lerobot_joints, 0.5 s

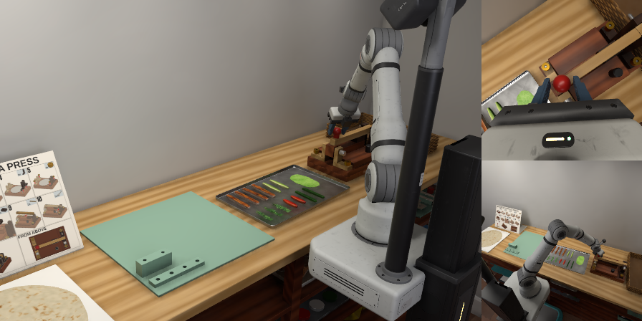R joints 43 31 102 20 19 149, 548 -424 175, 43 -25 -87, -50 -87 1, 45. Torso joints 560. Base. Camera -612 1223 890, 66 -64 -40, -69 -73 4
{"j1.pos": 43.1, "j2.pos": 31.3, "j3.pos": 101.6, "j4.pos": 20.0, "j5.pos": 18.7, "j6.pos": 149.3, "grip.pos": 41, "t1.pos": 559.6, "forward.pos": 0.0, "left.pos": 0.0, "turn_left.pos": 0.0}

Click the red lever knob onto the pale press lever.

{"j1.pos": 42.9, "j2.pos": 29.2, "j3.pos": 97.6, "j4.pos": 13.8, "j5.pos": 27.0, "j6.pos": 155.8, "grip.pos": 41, "t1.pos": 559.6, "forward.pos": -0.1, "left.pos": 0.0, "turn_left.pos": 0.0}
